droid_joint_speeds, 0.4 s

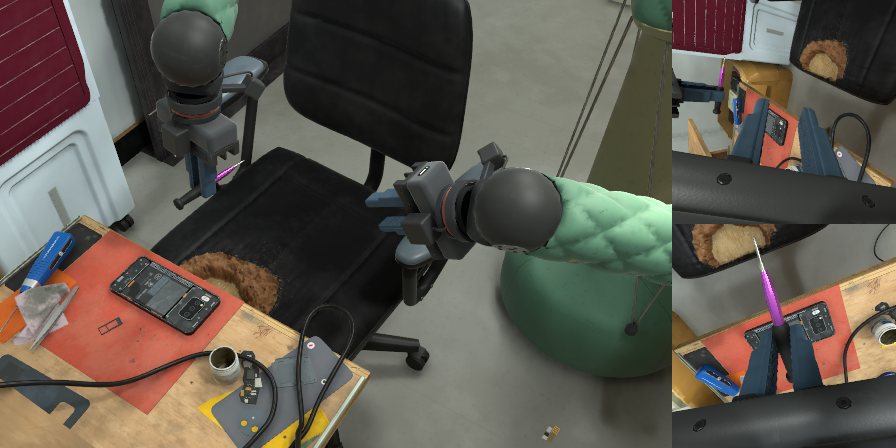R joints 105 58 -120 86 96 -68 35, 866 -529 169, 11 -2 -99, 17 99 0, 13. L joints 62 10 -63 82 93 -62 50, 802 -275 197, -12 -81 -58, 4 58 -81, 28. Torso joints 632. Camera 1323 -9 817, -56 -37 -74, -54 84 -1

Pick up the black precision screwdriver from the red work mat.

[0.05, 0.05, 0.01, 0.16, -0.06, -0.04, 0.17, 1.00, -0.26, -0.36, 0.28, -0.43, 0.37, 0.24, -0.71, 0.75, 0.002]
